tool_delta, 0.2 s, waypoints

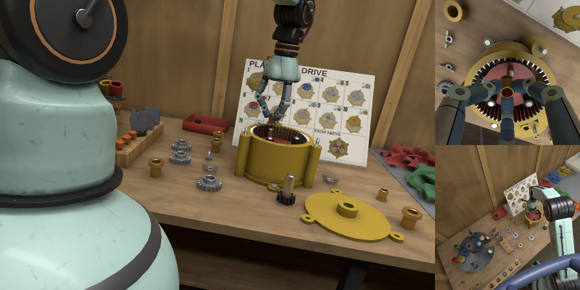R 173 188 779, -1 100 -1, 98 1 -19, 15, tips 0 -16 146, 13 8 146, -13 7 146. Base. Camera 342, 4 35 94, 99 -12 0

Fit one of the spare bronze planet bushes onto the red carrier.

R507501507500501501486t500507497i491495495m509495495
